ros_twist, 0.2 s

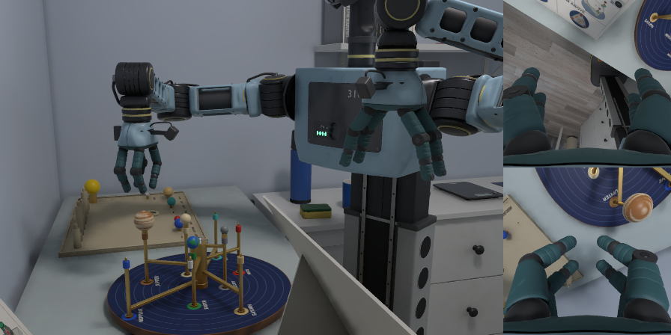R 477 -260 202, 1 0 -100, 88 47 1, 24, tips 18 -20 131, 19 20 131, -19 20 131, -19 -20 131. L 372 262 307, 0 0 -100, 0 -100 0, 112, tips 19 66 131, 19 -66 131, -19 -66 131, -19 66 131. Base. Camera 1007 615 448, -69 -70 -21, -71 70 0

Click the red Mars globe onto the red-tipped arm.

right_twist: {linear: {x: -0.172, y: -0.182, z: -0.097}, angular: {x: 0.01, y: 0.00, z: -0.39}}
right_gripper: {position: 0.025}
right_thumb: {thumb_x: 0.000, thumb_y: 0.000, thumb_z: 0.000}
right_index: {index_x: 0.000, index_y: 0.000, index_z: 0.000}
right_middle: {middle_x: 0.000, middle_y: 0.000, middle_z: 0.000}
right_ring: {ring_x: 0.000, ring_y: 0.000, ring_z: 0.000}
left_twist: {linear: {x: 0.000, y: -0.002, z: 0.001}, angular: {x: 0.00, y: 0.00, z: 0.00}}
left_gripper: {position: 0.112}
left_thumb: {thumb_x: 0.000, thumb_y: 0.000, thumb_z: 0.000}
left_index: {index_x: 0.000, index_y: 0.000, index_z: 0.000}
left_middle: {middle_x: 0.000, middle_y: 0.000, middle_z: 0.000}
left_ring: {ring_x: 0.000, ring_y: 0.000, ring_z: 0.000}
cmd_vel: {linear: {x: 0.000, y: 0.000}, angular: {z: 0.00}}
